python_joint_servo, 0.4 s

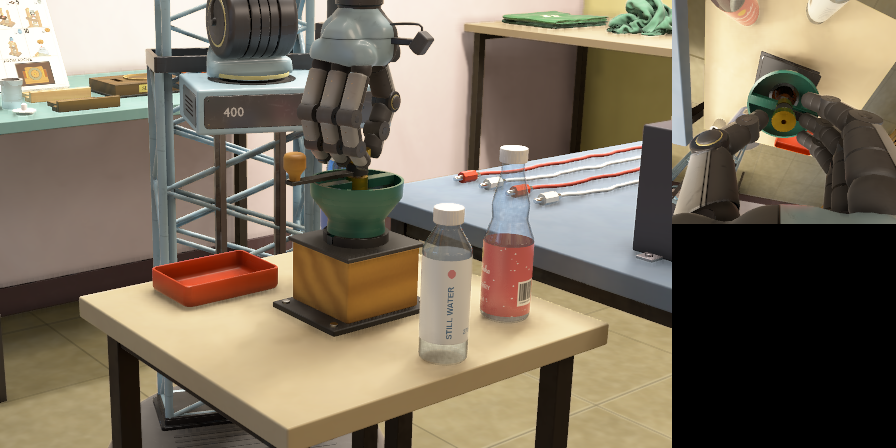R joints -10 26 -13 103 8 52 47, 700 0 1035, 0 1 -100, 60 -80 -1, 41, tips 0 -33 176, 30 31 178, 0 31 178, -30 31 178. Torso joints 494. Camera 2004 -420 1318, -92 28 -27, 28 96 1
arm.servo_j([-0.177, 0.454, -0.230, 1.802, 0.134, 0.903, 0.813])
arm.gripper.move(0.041)
arm.move_thumb(0.000, -0.033, 0.176)
arm.move_index(0.030, 0.031, 0.178)
arm.move_middle(0.000, 0.031, 0.178)
arm.move_ring(-0.030, 0.031, 0.178)
torso.move(0.494)

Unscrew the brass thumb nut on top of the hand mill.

arm.servo_j([-0.308, 0.475, -0.400, 1.800, 0.230, 0.918, 1.487])
arm.move_index(0.030, 0.030, 0.178)
arm.move_ring(-0.030, 0.030, 0.178)
